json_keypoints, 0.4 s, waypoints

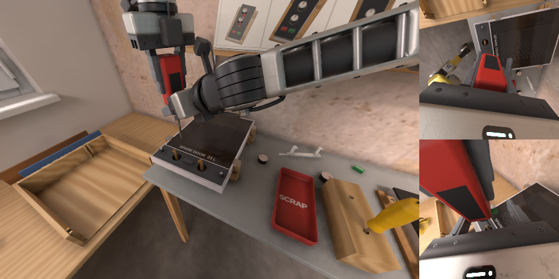R 460 76 256, 66 56 -50, 65 -76 0, 75. L 447 85 317, 0 0 -100, 64 -77 0, 42. Base. Head 0 40. Camera 125 0 426, 76 0 -64, 0 -100 0
{"right": {"points": [380.7, 8.5, 315.6, 429.4, 112.2, 256.3, 490.8, 39.7, 256.0]}, "left": {"points": [447.0, 85.9, 436.9, 467.0, 61.7, 317.0, 427.2, 109.1, 316.8]}, "base": [0.0, 0.0, 0.000], "head": [0.000, 0.700]}

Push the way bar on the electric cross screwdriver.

{"right": {"points": [340.6, -8.4, 339.5, 390.5, 93.9, 279.8, 449.5, 23.3, 278.9]}, "left": {"points": [446.9, 85.7, 437.9, 463.7, 65.4, 318.0, 430.4, 105.1, 317.8]}}
